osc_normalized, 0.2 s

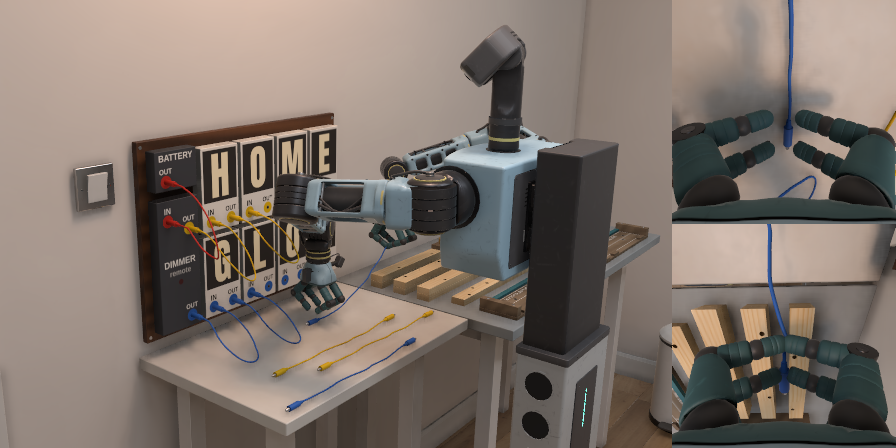R 487 -246 105, 0 0 -100, 100 -1 0, 0, tips 19 -4 107, 19 6 107, -19 10 107, -19 -10 106. L 485 63 20, 0 0 -100, -100 3 0, 18, tips 19 17 109, 19 -17 109, -19 -17 109, -19 17 109. Base. Camera -667 1423 741, 61 -75 -27, -78 -63 1

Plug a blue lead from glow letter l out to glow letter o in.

[0.000, 0.000, 0.000, 0.000, 0.000, 0.000, 1.00, 0.000, 0.000, 0.000, 0.000, 0.000, 0.000, 0.000, 0.000, 0.000, 0.000, 0.000, 0.000, -0.009, -0.002, -0.060, -0.003, -0.001, -0.009, 0.69, 0.000, 0.000, 0.000, 0.000, 0.000, 0.000, 0.000, 0.000, 0.000, 0.000, 0.000, 0.000, 0.000, 0.000, 0.000]
